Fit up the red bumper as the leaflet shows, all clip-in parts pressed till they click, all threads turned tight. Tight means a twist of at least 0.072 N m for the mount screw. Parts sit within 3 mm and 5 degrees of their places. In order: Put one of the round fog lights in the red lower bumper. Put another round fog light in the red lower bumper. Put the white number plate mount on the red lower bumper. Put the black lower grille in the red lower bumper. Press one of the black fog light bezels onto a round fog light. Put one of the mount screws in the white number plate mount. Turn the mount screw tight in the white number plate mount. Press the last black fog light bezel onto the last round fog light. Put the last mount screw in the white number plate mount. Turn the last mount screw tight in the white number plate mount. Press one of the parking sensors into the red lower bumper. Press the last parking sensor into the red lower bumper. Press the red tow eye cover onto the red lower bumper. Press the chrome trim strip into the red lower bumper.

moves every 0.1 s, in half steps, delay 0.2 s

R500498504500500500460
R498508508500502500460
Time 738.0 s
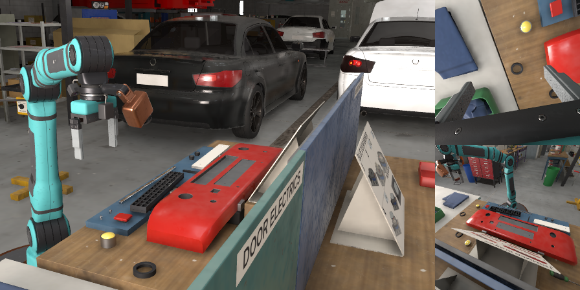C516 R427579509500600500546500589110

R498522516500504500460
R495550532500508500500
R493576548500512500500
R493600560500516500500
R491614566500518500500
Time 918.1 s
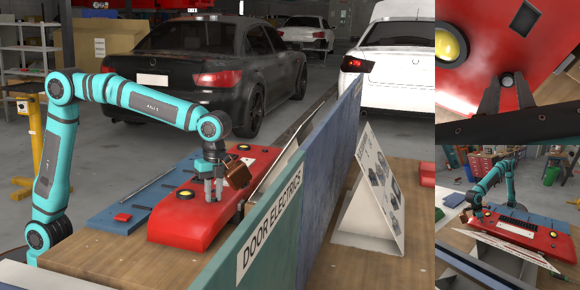C516 R499635565500600500592500540023

R498512502
R498502502
R498496502
R498490502500500500500
R496488504
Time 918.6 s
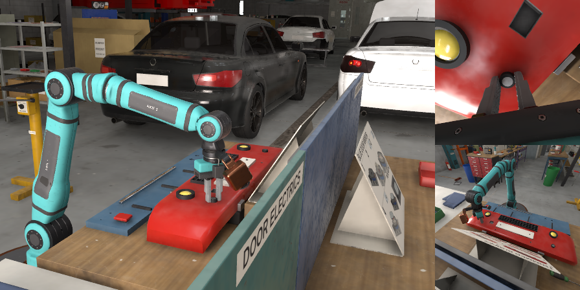C516 R499635565500600500592500540023

hold
hold
R496488504500500500514
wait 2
R500496500
R500496498
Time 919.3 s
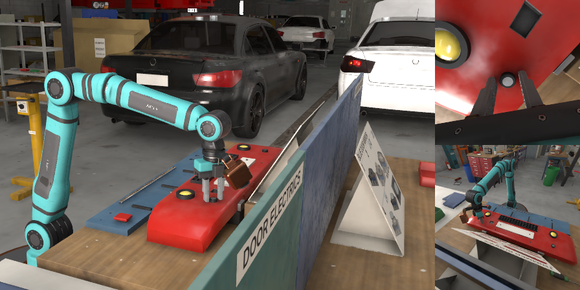C516 R499634565500600500592500540037

R500482500500498500500
R494466500500496500500
R474458499500484500500
R444460499500472500500
R404468496500462500500
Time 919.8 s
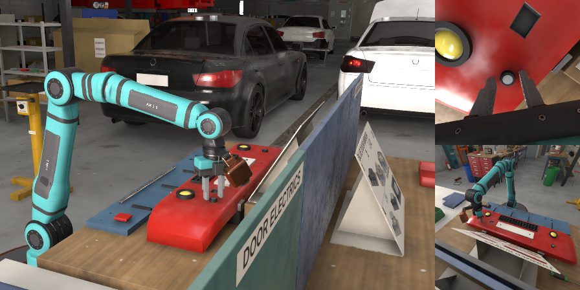C516 R499632565500600500591500541037

R372478495500462500521
R352488493500462500500
R342492493500464500500
R340496493500462500500
R338498492500460500500
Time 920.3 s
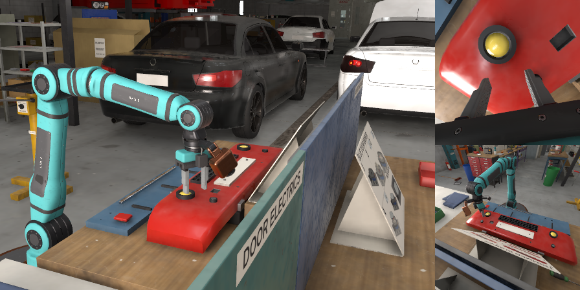C516 R482627565500600500581500559058

R338502492500460502500
R338506492500460502500
R344520495498458502500
R356538495498454500500
R384556495498454500500
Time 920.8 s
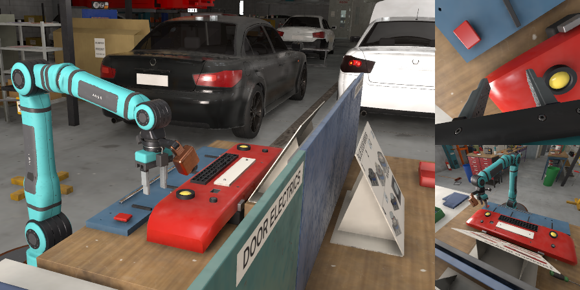C516 R452627563500600500563499578058

R418568496500456502500
R452562499500466502500
R476548499500478502500
R488528502500488500500
hold
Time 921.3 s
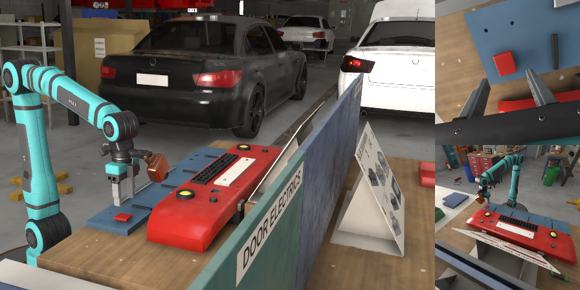C516 R431637562500600500538500592058

hold
hold
hold
R500510502
R500524502
R500538502
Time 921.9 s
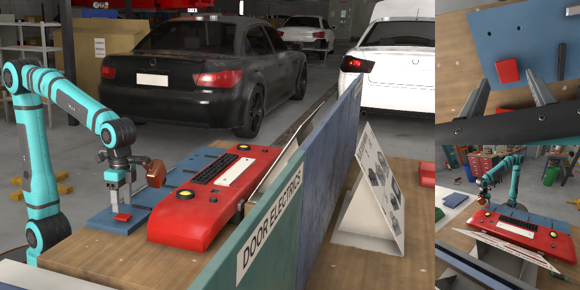C516 R430641562500600500533500594058

R500544502
R500538502
R498528502
R500516500
hold
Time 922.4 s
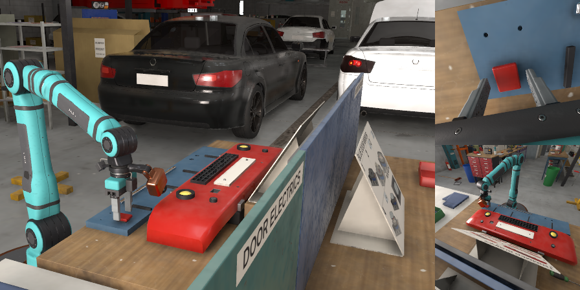C516 R430648563500600500533500594058

R498502502
R498498502500500500460
R498498502500500500460
R498498502500500500460
R498498500500500500490
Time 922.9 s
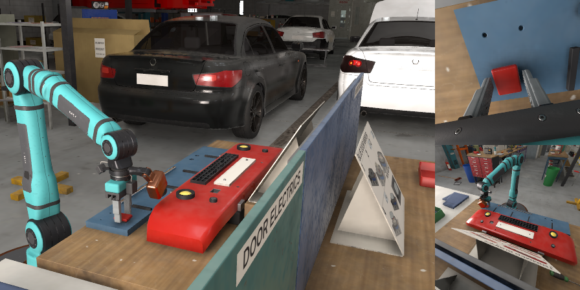C516 R430649563500600500533500594038

R498498502500500500490
R498498500500500500490
hold
hold
R500498502
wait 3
R498480500
R498462502500498500500
R502438502500486500500
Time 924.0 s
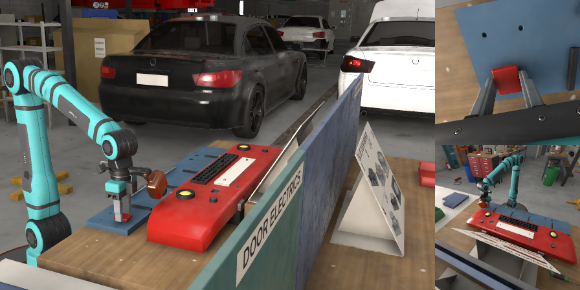C516 R430649563500600500533500594037

R506424504500472500500
R516416506500458500500
R526416511500452500500
R538424515500448500500
R550432519500448500500
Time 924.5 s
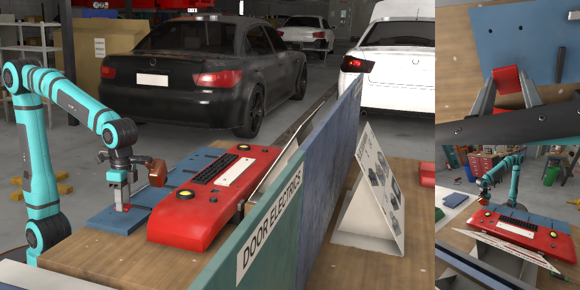C516 R431639563500600500523500597037

R564444523500446500500
R575454528500446500500
R587466532500446500500
R599476536500448500500
R607486538500448500500
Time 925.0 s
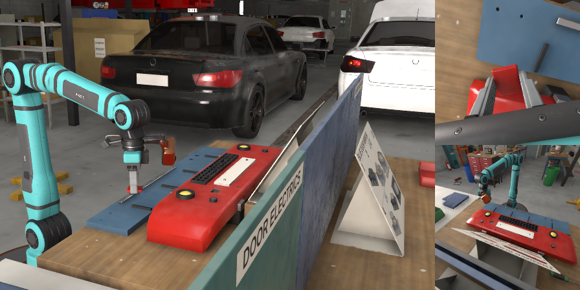C516 R440627566500600500488500599037

R611492540500448500500
R613496540502446498500
R615498541502446498500
R619498543502448498500
R623498545500450500500
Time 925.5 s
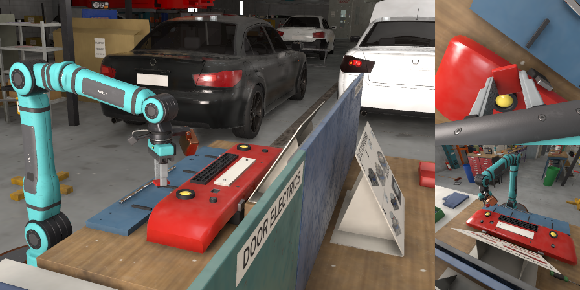C516 R461624573499600499454500589037

R629502547500450500500
R631504547500450500500
R623508545500448498500
R607512538500448498500
R577516530500450498500
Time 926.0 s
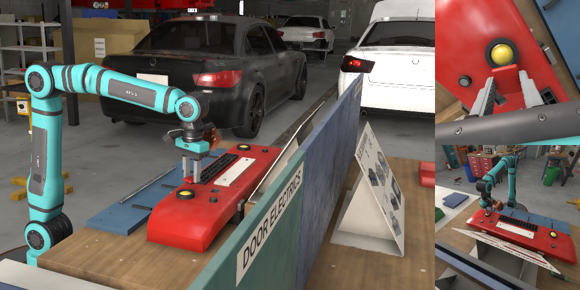C516 R484624581499600500427500568037

R552516519502456500500
R526516511502468500500
R512514504502480500500
R504508502500490498500
hold
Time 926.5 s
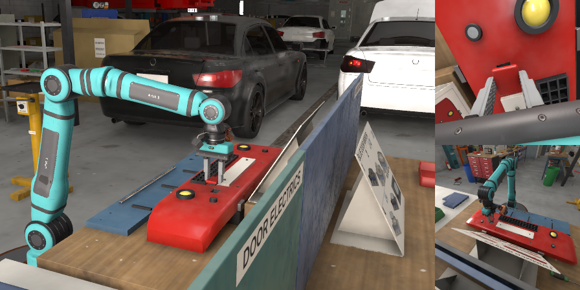C516 R500627586500600500410500543037

hold
R498498500
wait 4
R498496498
hold
hold
R498506498
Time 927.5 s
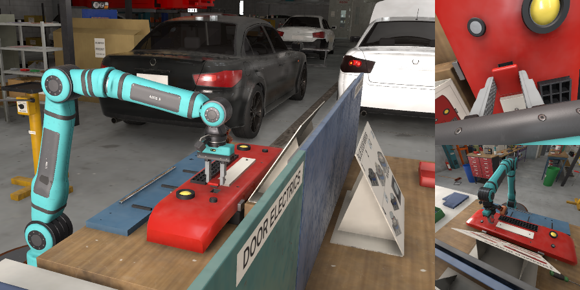C516 R501629586500600500408500539037

R496516500
R496524500
R496526500
R498524500500498500500
R498520500
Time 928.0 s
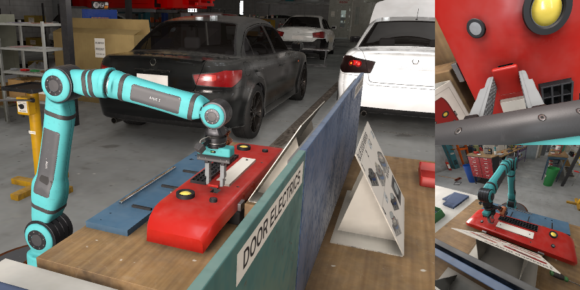C516 R501631586500600500408500539037

R498514500
R498506500500500500500
hold
hold
hold
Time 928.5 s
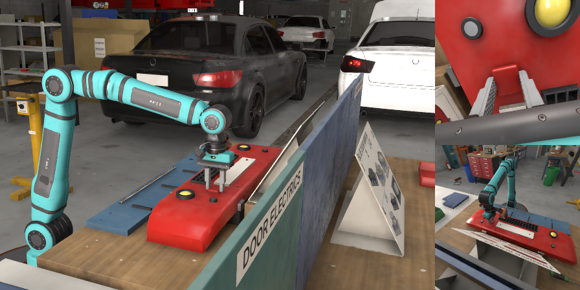C516 R501635586500600500407500538037

R498504500
R498510500
R498516500
R498522500
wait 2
R498512500
R498502500
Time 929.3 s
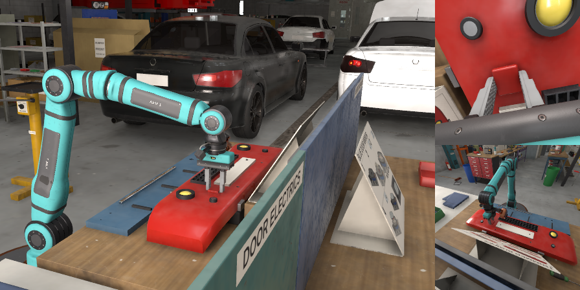C516 R501635586500600500408500538037

R498496500
R498490500
R498488500
hold
hold
hold
R496488500500500500514
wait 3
R500492498
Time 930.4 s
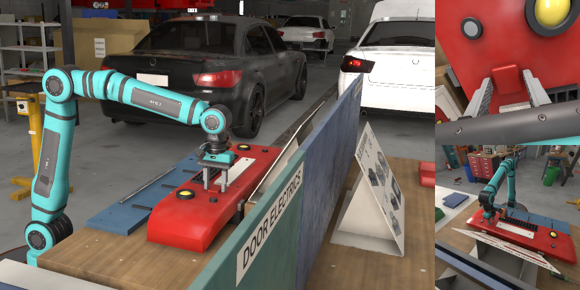C516 R500634586500600500408500538051

R500476500
R482462504
R450456513
R413462522
R383472531
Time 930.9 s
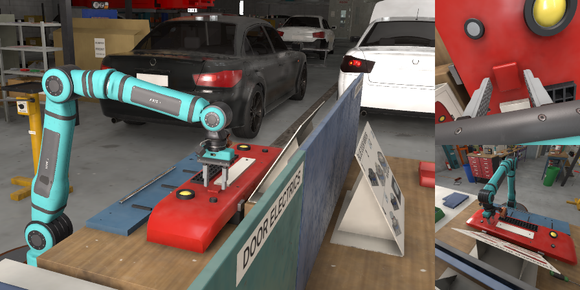C516 R500631586500600500408500538051

R369482535500500500482
R361490539
R359494539
R357498539
R357498539
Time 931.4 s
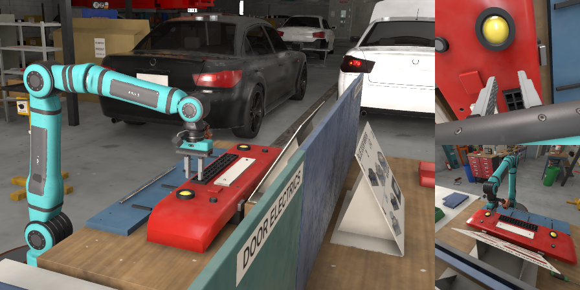C516 R481626591500600500407500538033

R357498539
R357500539
R357506539
R361518537
R367536537
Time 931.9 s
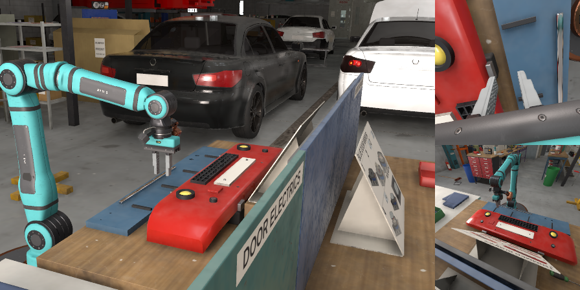C516 R454626599500600500407500538033

R385556532
R413574524
R444574515
R472560507
R486538504
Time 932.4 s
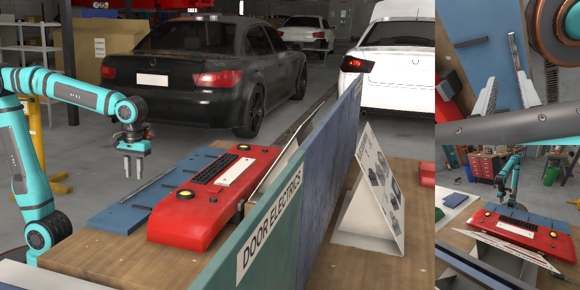C516 R430634606500600500407500538033

hold
hold
hold
hold
R504498516
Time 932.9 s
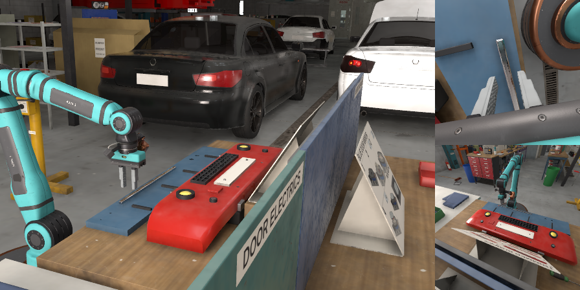C516 R427642606500600500408500538033

R513498536
R525498567
R536498593
R544498613
R547500621
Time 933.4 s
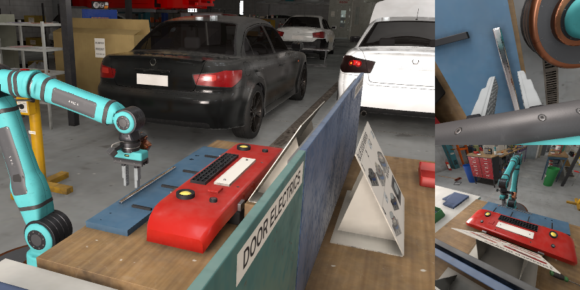C516 R429642612500600500408500538033

R547508623
R546518615
R534534589
R523544559
R509544530
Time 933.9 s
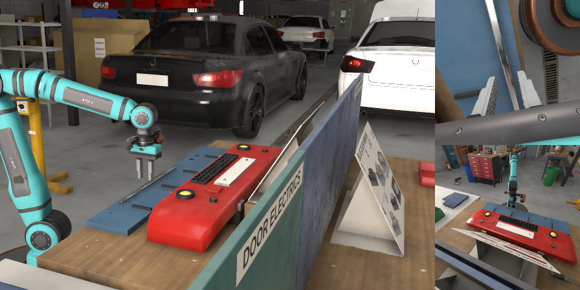C516 R438644634499600499408500538033

R504534514
R500520506
hold
hold
R498500500500502500467
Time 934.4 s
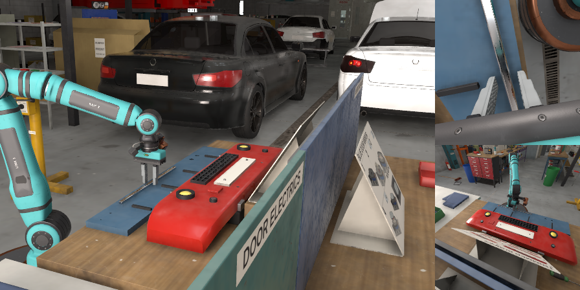C516 R440651639500600500408500538033

hold
hold
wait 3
R498482500
R500464500
R504430500
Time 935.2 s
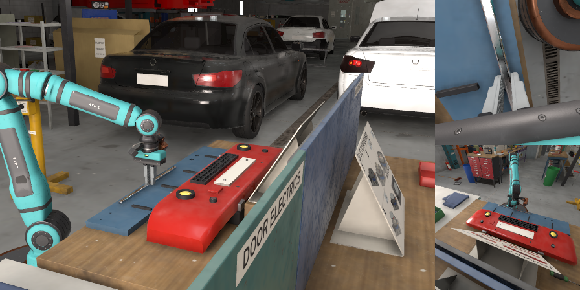C516 R440651639500600500408500539013

R512404498
R530386497
R554380493
R584396490
R610418488
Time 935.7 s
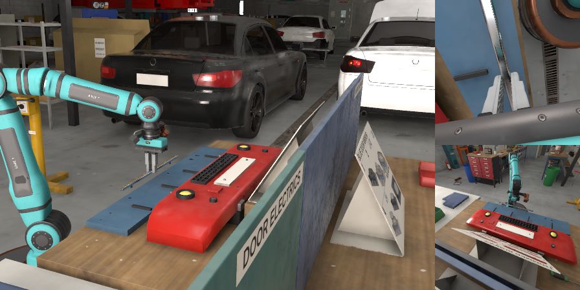C516 R443637639500600500408500539013

R628446487
R640468485
R644484485
R646494483
R646498483
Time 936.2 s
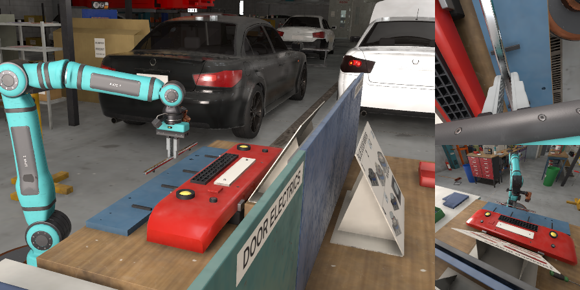C516 R465623636499600500408499539013

R644498483
R644498483500498498500
R644498483
R646500483
R646500483
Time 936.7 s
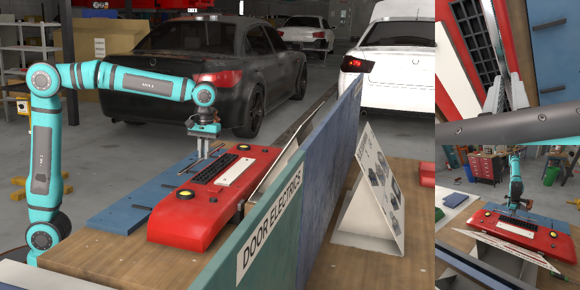C516 R493623633499600500408499539013

R646504483
R642510483
R626522485
R606532486
R570534490
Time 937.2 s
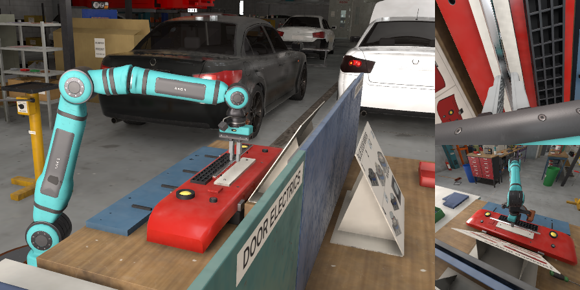C516 R521624630499600500408499538013

R538530493
R514520496
hold
hold
hold
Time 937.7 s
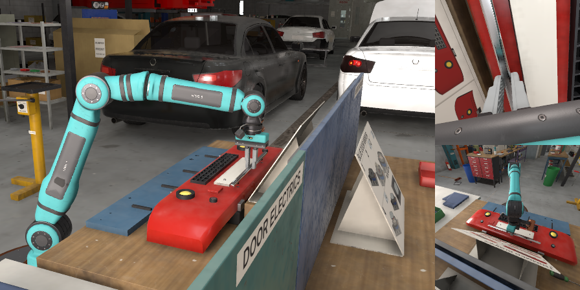C516 R533630628500600500408500538013

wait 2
R498502500
R498508500
R498514500
R498516500
R498514498
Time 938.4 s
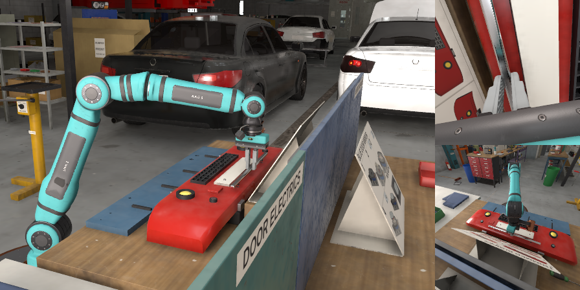C516 R533631628500600500408500538013

R496512498
hold
hold
R498498500
hold
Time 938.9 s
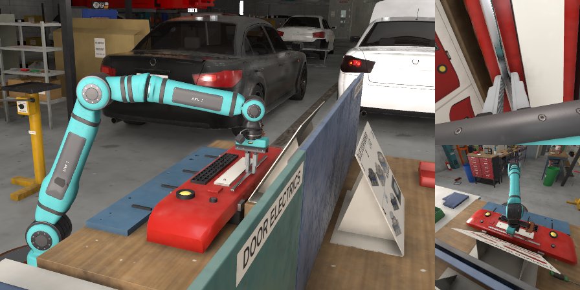C516 R533634628500600500408500538013

R498498500
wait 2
R498504500
R498510500
R498518500
R498522500
R498524500
R498522500
R498512500
R498504500
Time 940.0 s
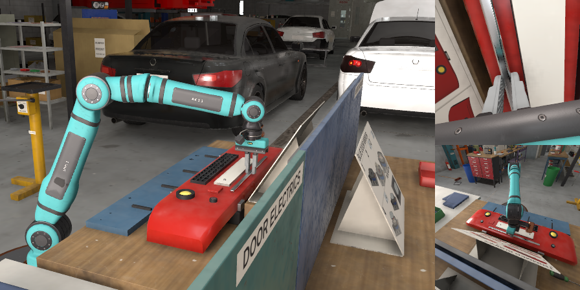C516 R533635628500600500408500538013

R498496500
R498490500500500500500
R498488500
hold
hold
hold
R498488500500500500514
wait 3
R498490498
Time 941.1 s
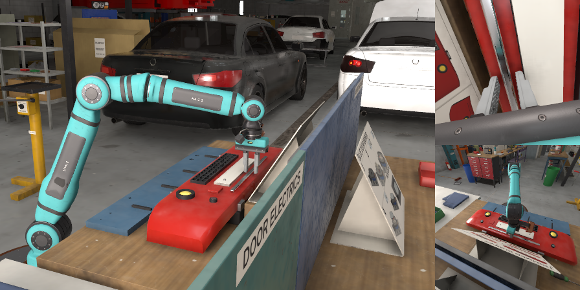C516 R533634628500600500408500538027

R496472500
R492442502500500500540
R482408506500500500540
R460388515500500500540
R429382526500500500533
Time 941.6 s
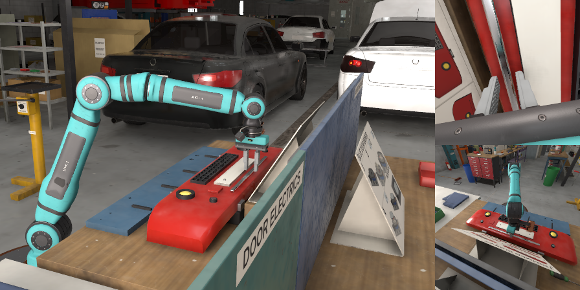C516 R533631628500600500408500538031

R403390536
R389402542
R397420540
R417440532
R444460521
